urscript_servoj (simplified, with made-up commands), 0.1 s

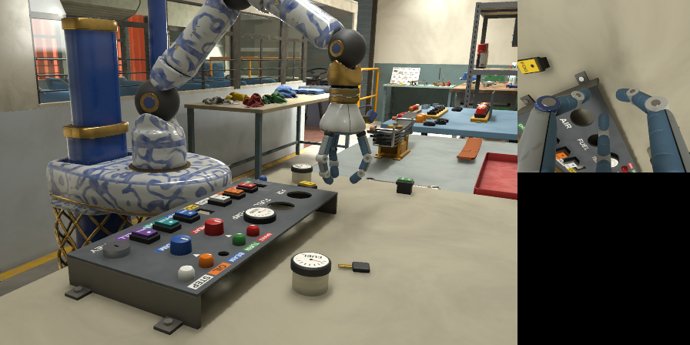R joints -19 34 -30 92 18 59 37, 554 -17 90, 0 -1 -100, 61 -79 1, 43, tips 0 -30 147, 25 15 147, -25 15 147. Torso joints 495. Base. Camera 846 -897 322, -47 85 -24, 88 48 1
servoj([-0.3372, 0.5865, -0.5152, 1.6094, 0.3150, 1.0304, 0.6454])
rq_move(178)
set_thumb([0.000, -0.030, 0.147])
set_index([0.025, 0.015, 0.147])
set_middle([-0.025, 0.015, 0.147])
set_torso([0.495])
set_base([0.000, 0.000, 0.0000])

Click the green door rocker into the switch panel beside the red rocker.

servoj([-0.3831, 0.6323, -0.4315, 1.5072, 0.2788, 1.0636, 0.5423])
set_thumb([0.000, -0.029, 0.146])
set_middle([-0.025, 0.014, 0.146])
set_base([0.000, 0.000, -0.0007])
